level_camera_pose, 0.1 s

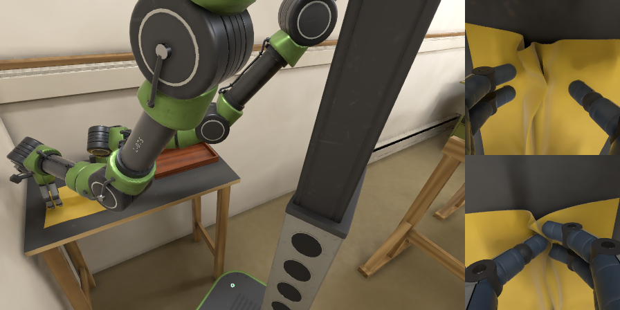R -408 660 731, 0 100 0, 50 0 -86, 0, tips 0 -4 144, 12 8 147, -12 11 145. L -563 661 642, 0 100 0, -50 0 86, 49, tips 0 34 146, 12 -32 147, -12 -33 147. Base. Camera 1526, 4 57 82, 100 -7 0
R398665433500600500550500414000t500500500i500500500m500500500 L359665411500600500450500586049t500500500i500500500m500500500 B500500500

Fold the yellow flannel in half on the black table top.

Rt500505498i500493497 L360665411500600500450500586050i500499500
